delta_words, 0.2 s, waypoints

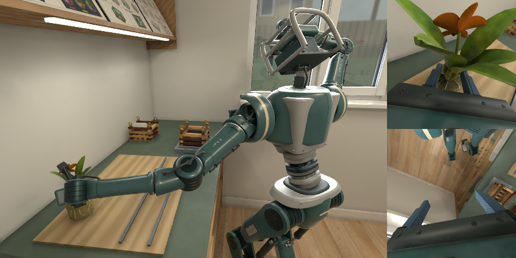R 445 93 1157, 0 100 0, -89 0 -45, 110. L -412 452 624, -47 53 71, 83 -1 56, 45. Base. Camera 550, -1 34 94, 100 2 0

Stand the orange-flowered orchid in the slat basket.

R right 0 L right 1 up 1 close 3 B500500500
